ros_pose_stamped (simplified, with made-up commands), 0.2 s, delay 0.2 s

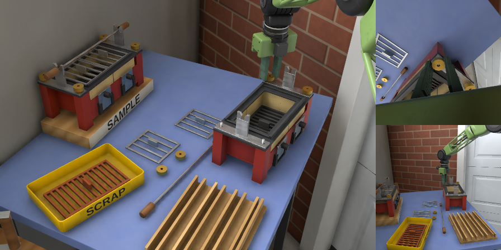R 1018 -199 125, 0 0 -100, 2 -100 0, 26. Base. Camera 66 416 797, 74 -29 -60, -35 -93 1
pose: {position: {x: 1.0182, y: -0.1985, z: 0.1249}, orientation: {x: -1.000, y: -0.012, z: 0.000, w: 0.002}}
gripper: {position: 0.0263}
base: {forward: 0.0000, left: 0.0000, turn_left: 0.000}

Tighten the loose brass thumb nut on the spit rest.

pose: {position: {x: 1.0182, y: -0.1986, z: 0.1249}, orientation: {x: -1.000, y: -0.006, z: 0.000, w: 0.002}}
gripper: {position: 0.0413}
